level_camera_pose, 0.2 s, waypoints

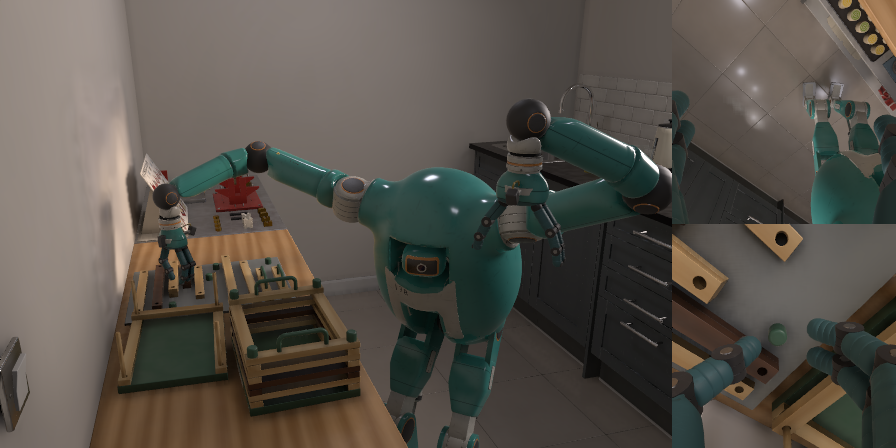R -462 652 1554, 4 100 -2, 85 -5 -53, 32, tips 0 -25 145, 12 24 147, -12 24 147. L 324 383 1013, 0 100 0, -84 0 54, 126, tips 0 75 145, 12 -74 147, -12 -74 147. Base. Camera 1552, -1 31 95, 100 2 0
R385663639504600498585495447032t500500500i500500500m500500500 L581596503500600500416500554126t500500500i500500500m500500500 B500500500

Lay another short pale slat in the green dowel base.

R386663644504600499592495461032
